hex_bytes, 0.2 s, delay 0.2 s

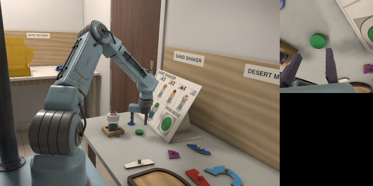R 43 447 1012, 0 100 -1, 100 0 -10, 54. Base. Camera 510, 1 28 96, 100 -5 0

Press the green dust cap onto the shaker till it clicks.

8058088168018007F13FB800800800
